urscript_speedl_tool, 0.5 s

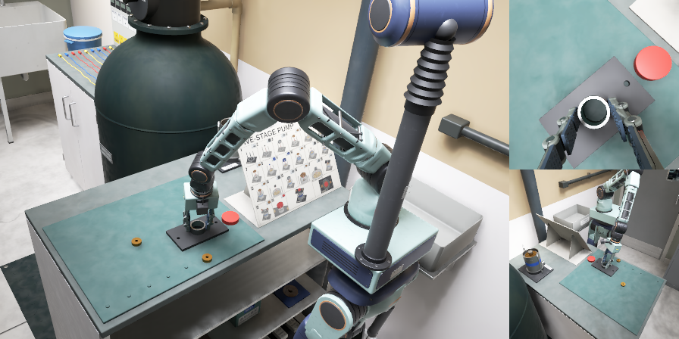R -101 926 1083, -7 96 29, 98 1 22, 49. Base. Camera 974, 5 55 84, 100 -8 0

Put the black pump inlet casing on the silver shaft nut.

speedl(in_tool([0.062, -0.005, -0.088, 0.00, 0.00, 0.00]), a=5)
rq_move(184)
set_base([0.000, 0.000, 0.000])
